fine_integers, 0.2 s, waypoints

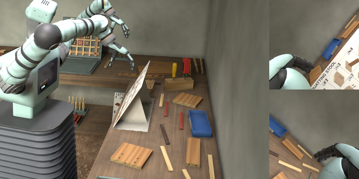R 474 0 426, -1 0 -100, 100 0 -1, 81, tips 13 -10 103, 18 89 104, 3 90 105. L 336 413 454, -1 0 -100, -100 0 1, 81, tips 13 10 103, 18 -89 104, 3 -90 105. Base. Camera 837 -1232 893, -22 89 -41, 97 24 2
47370,13,42551,-22164,-22165,49,8060,1260,-1034,10330,1784,8897,10428,338,8962,10529,33561,41262,45417,22135,-22202,-112,8060,1268,1036,10330,1783,-8906,10425,343,-8955,10524,0,0,0

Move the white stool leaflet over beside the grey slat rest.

46705,515,42866,-22210,-22208,36,8060,1258,-1031,10331,1785,8896,10429,337,8960,10529,32901,41789,45460,22150,-22208,-24,8060,1268,1036,10330,1783,-8906,10425,343,-8955,10525,2298,298,51
